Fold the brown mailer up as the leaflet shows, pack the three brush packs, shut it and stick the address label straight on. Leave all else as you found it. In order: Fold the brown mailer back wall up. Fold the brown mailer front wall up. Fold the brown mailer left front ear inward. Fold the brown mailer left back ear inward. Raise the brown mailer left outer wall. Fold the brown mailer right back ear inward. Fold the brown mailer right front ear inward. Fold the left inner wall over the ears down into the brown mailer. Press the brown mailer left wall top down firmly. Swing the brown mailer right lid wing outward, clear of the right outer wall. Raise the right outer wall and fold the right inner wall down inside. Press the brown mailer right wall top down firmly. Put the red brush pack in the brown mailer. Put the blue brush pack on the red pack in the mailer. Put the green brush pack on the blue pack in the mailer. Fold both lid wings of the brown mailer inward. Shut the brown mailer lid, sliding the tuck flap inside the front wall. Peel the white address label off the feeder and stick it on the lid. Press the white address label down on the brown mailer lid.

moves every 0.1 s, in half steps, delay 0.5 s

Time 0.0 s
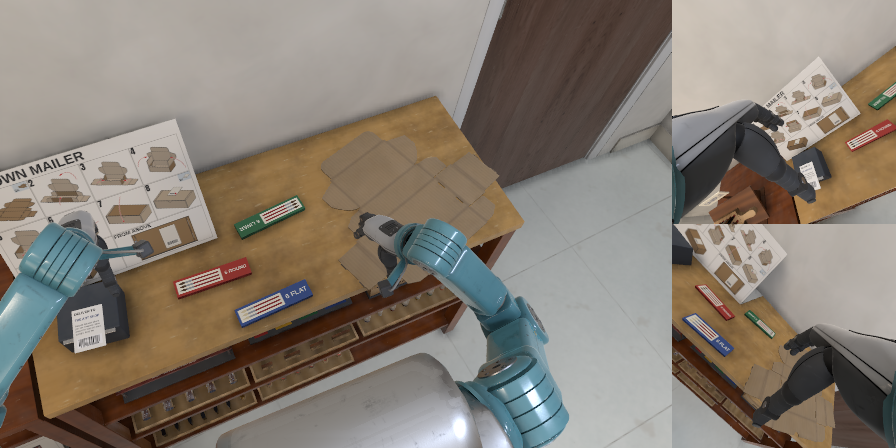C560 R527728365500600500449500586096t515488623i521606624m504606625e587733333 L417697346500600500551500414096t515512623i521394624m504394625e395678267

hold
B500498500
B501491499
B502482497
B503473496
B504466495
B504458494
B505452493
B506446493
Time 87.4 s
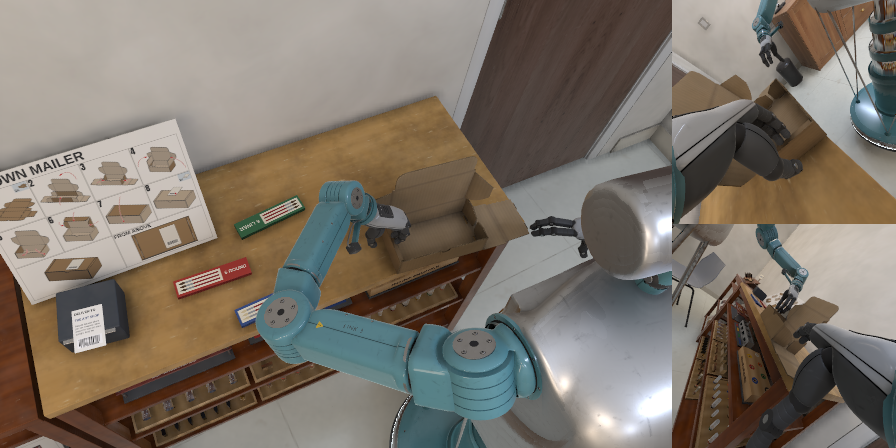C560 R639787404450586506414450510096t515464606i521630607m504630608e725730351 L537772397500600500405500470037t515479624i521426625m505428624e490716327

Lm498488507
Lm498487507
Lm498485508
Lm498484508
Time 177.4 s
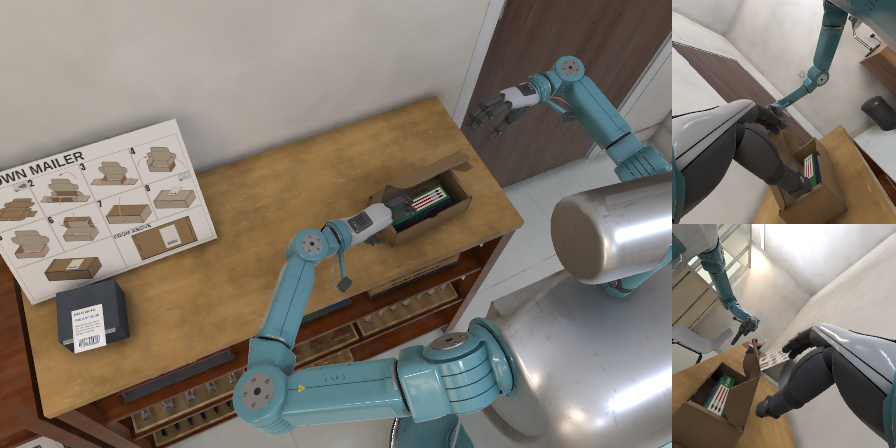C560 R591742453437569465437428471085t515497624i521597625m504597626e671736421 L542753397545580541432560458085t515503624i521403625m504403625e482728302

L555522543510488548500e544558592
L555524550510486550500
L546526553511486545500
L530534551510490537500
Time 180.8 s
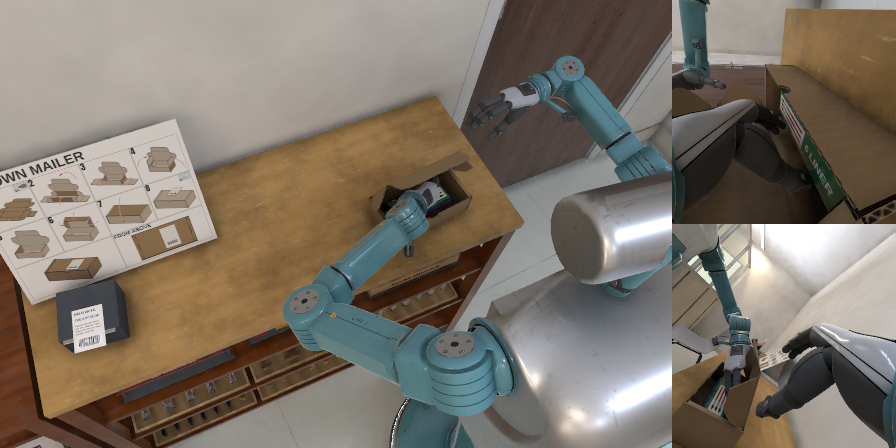C560 R591742453437569465437428471085t515497624i521597625m504597626e671736421 L552780434467572561414504449083t517501625i521403625m504403625e499741340

L513500495497500499500
L513500495497500499500
L511500496497500499500
L507500497
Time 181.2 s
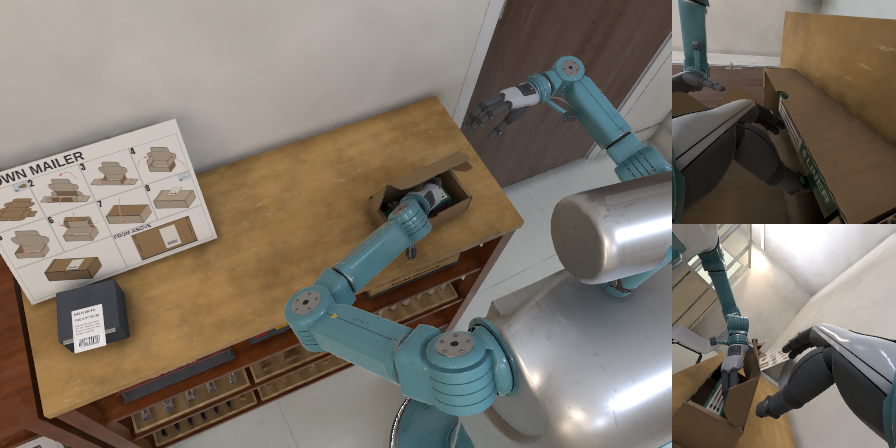C560 R591742453437569465437428471085t515497624i521597625m504597626e671736421 L555780433468573560414504449085t515503624i521403625m504403625e500742341

hold
hold
L503484497
L506464489
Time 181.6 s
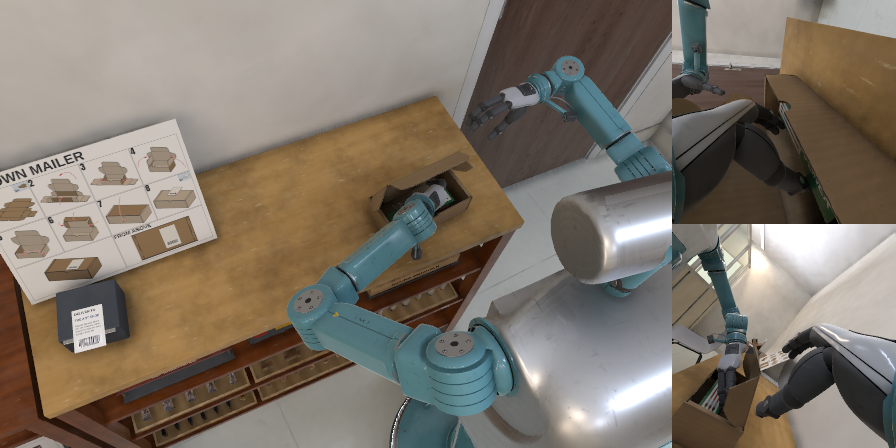C560 R591742453437569465437428471085t515497624i521597625m504597626e671736421 L558780432468574559414504449085t515503624i521403625m504403625e501742341

L515450471497500499500
L521444454497500497500e483480500
L517442444495504491500
L505446440492508486500
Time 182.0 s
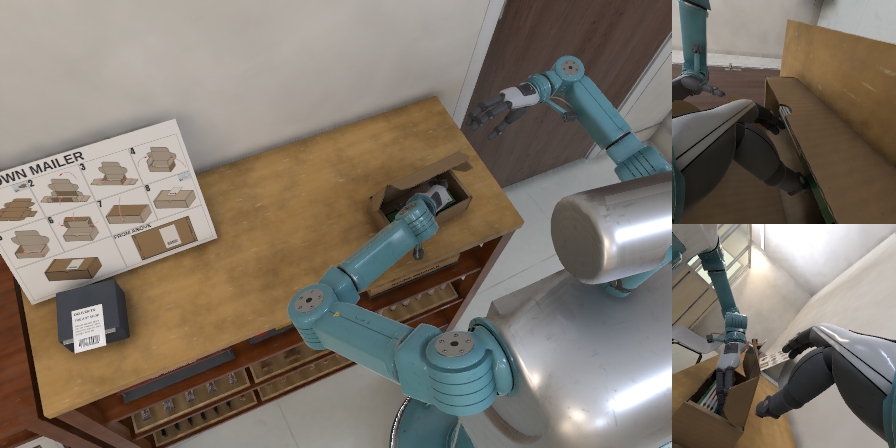C560 R591742453437569465437428471085t515497624i521597625m504597626e671736421 L558779431468574559414504449085t515503624i521403625m504403625e501742342

L483452440491514476500
L466458440489518466500
L459468449488520464500e440438420
L459478460489518466500e451436427
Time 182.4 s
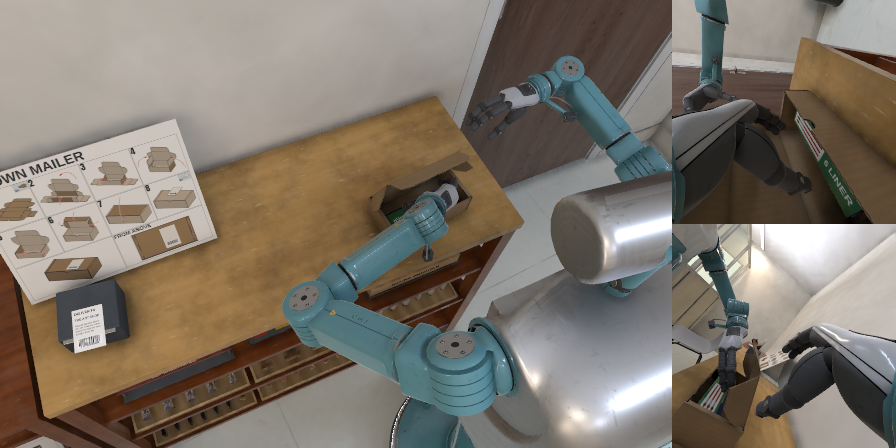C560 R591742453437569465437428471085t515497624i521597625m504597626e671736421 L562767423471577558414506450085t515503624i521403625m504403625e497738341

L457482467489516466500e464448434
R500502500 L456482470492516467500e478474436
L453482471492516467500e491500442
L454484470492516467500e499518447
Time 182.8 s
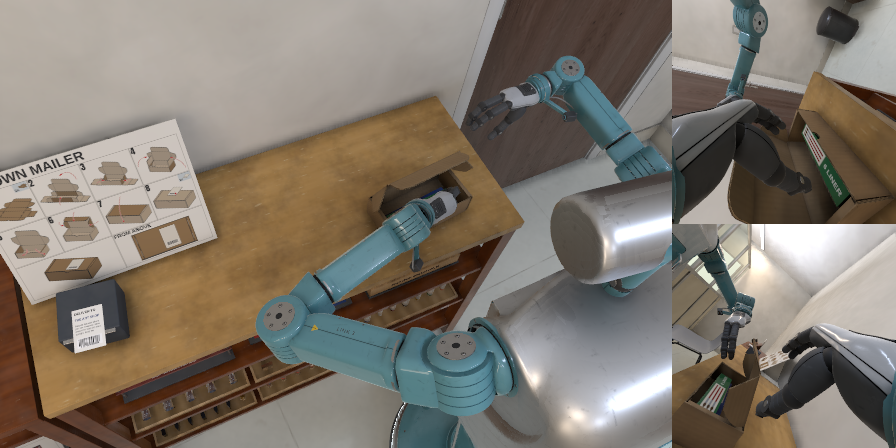C560 R591742453437569465437428471085t515497624i521597625m504597626e671736421 L558759410495584554411521460085t515503624i521403625m504403625e486728327

L454484470492518467500e505526457
L447480479491518465500e510528475
L440476493490518463500
L440474521493514471500
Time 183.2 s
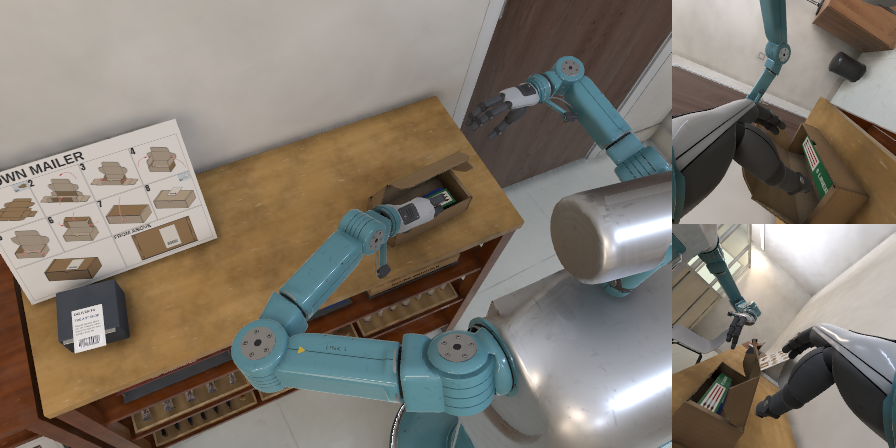C560 R591742453437569465437428471085t515497624i521597625m504597626e671736421 L550755402522586547414540468085t515503624i521403625m504403625e480722313

L442474550495510482500
L445474575497504493500
L450476583
L467484560e511490562
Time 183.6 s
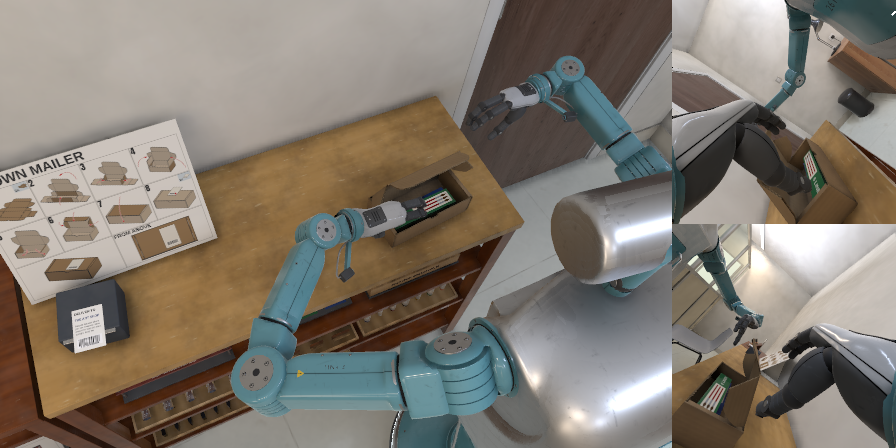C560 R591742453437569465437428471085t515497624i521597625m504597626e671736421 L542751397546580538421557475085t515503624i521403625m504403625e481726307

L487494527
hold
hold
L500502500500500500500
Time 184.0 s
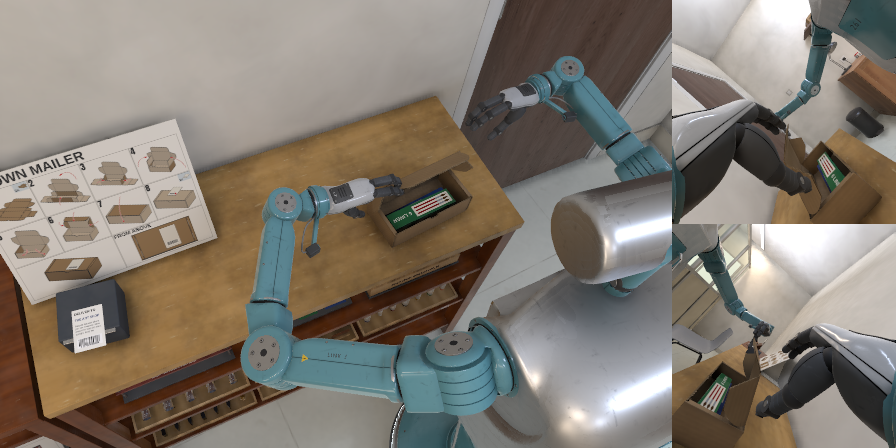C560 R591742453437569465437428471085t515497624i521597625m504597626e671736421 L529744410558575533427565479085t515503624i521403625m504403625e485730323

hold
R493502494502498499500 L510504505498498501500
R474510478508492499500 L532512518497496503500
R459518464514486497500 L551520528495496504500
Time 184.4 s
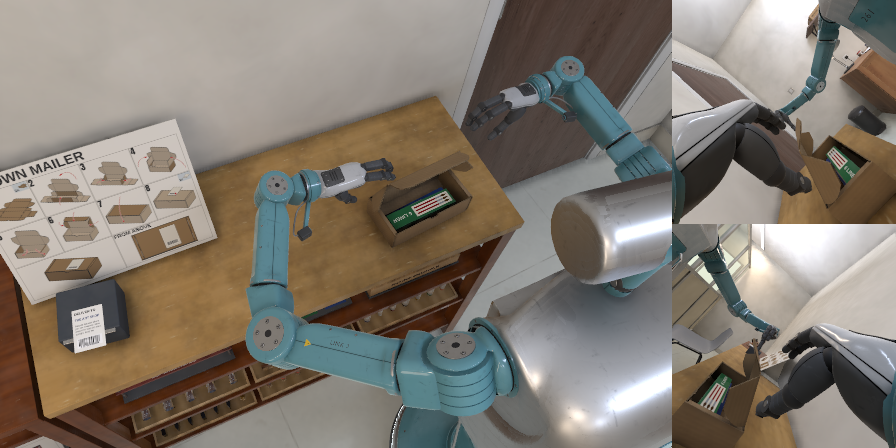C560 R591742453437569465437428471085t515497624i521597625m504597626e671736421 L527743414557575533427565478085t515503624i521403625m504403625e486728326

R453520462516484496500e475500503 L553524531494496502500
R454520464514486497500e477500502 L542520525
R459522471510492498500 L521510511
R465520477504498499500 L507504502500498500500
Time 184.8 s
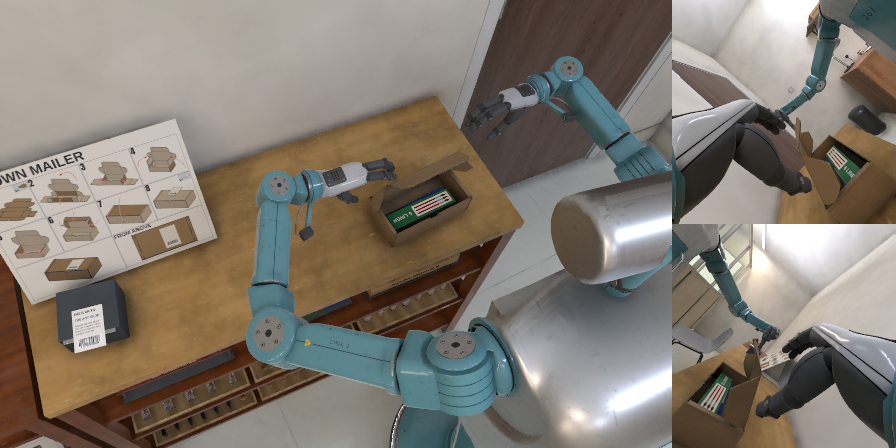C560 R589743451438571465437429468085t515497624i521597625m504597626e670736420 L530744415556576533427564477085t515503624i521403625m504403625e486729327

R478512481499502498500 L507504497497494497500
R488506485497504497500 L514504497494492496500
R494504490497506497500 L515504499494490496500
R495502491 L513504499496490495500
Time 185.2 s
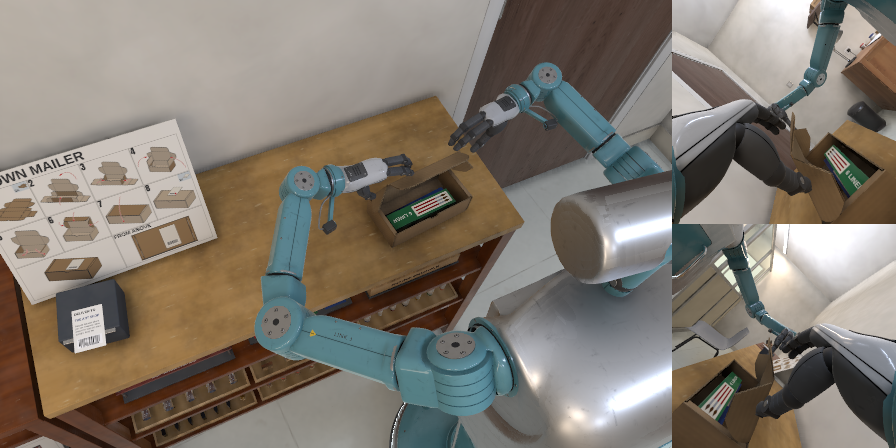C560 R581747444443575466439434456085t515497624i521597625m504597626e666737421 L538748420555577532427563474085t515503624i521403625m504403625e489731331

R495502491497504499500 L513504499496494495500t500500501
R493502492 L515504501496496495500
R493504492t500502500 L516504502t501499501
R494504490 L515506499502500499500t501497501
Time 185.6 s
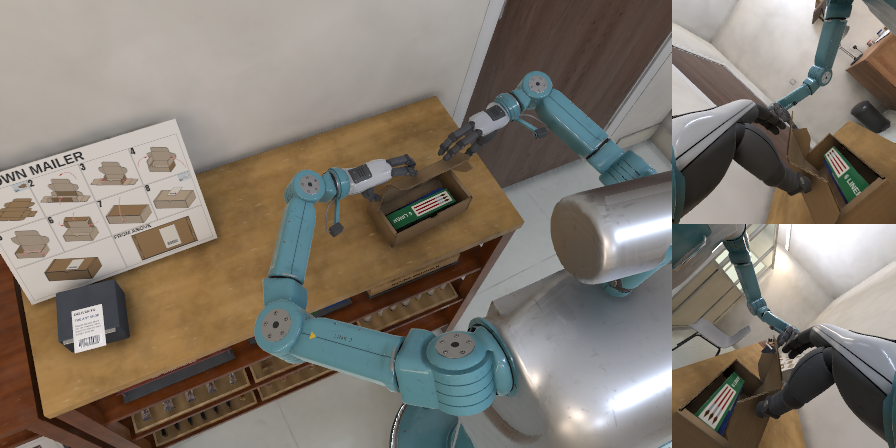C560 R576749440444576467437435457086t515496624i521597625m504597626e665739419 L541749420555577532430563468085t515503624i521403625m504403625e488732330

R499508485504496500500 L515508494503504503500t502496501e500498500
R502512482510492503500t501503501 L515512490507508506500t502495501e499498498
R507516478512488504500 L516516485510510509500t502495501
R509520477515486505500 L516520481511514511500
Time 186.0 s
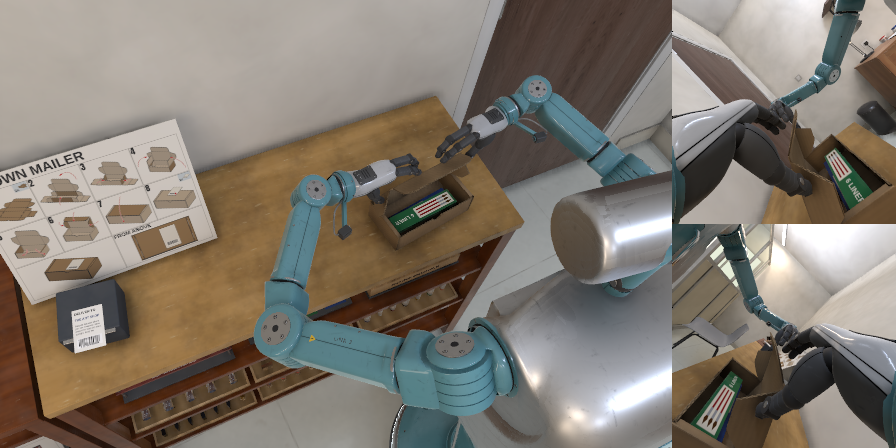C560 R575750438444576467436435459087t515495624i521597625m504597626e665740419 L543750420556577532433564464088t514506624i521403625m504403625e489733329

R510522477517486504500t501504501 L516522479511516513500t501496500
R510526477518486502500 L516526479513516512500t501496500
R510530477518484502500 L513530478513514512500
R511532479519484504500i501498501 L513534478512514515500
